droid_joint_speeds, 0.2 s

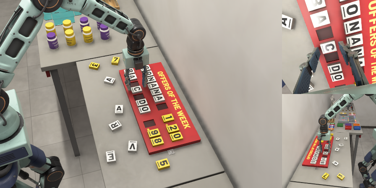R joints -24 44 -20 90 18 48 94, 574 95 58, 1 0 -100, 99 -13 1, 56. Torso joints 394. Base. Camera 208 -770 1007, 28 62 -73, 91 -41 0

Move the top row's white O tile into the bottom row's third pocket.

[-0.06, 0.12, -0.02, -0.44, -0.03, 0.33, 0.16, 0.59, 0.000, 0.000, 0.000, 0.00]
